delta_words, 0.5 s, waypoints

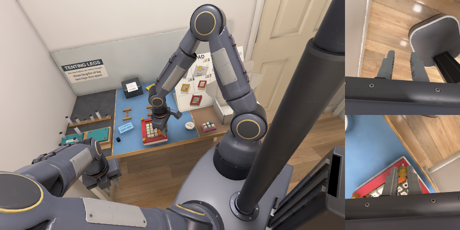R -104 662 542, 0 100 0, -34 0 -94, 15. L -281 615 265, 0 100 0, 91 0 41, 27. Base. Camera 1590, -7 71 70, 100 10 0

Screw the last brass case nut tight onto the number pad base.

R down 18 tipaway 0 close 7 L right 0 cw 1 B500500500
